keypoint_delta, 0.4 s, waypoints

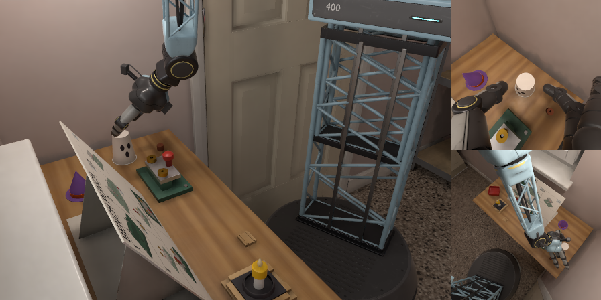R -282 540 1010, -61 76 23, 36 0 93, 70, tips 0 -48 176, 30 125 157, 0 45 178, -30 125 156. Base. Camera 1392, 0 53 85, 100 1 0

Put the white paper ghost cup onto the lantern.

R479558510502502504499501496t500501500i500500500r500500500 B500500500
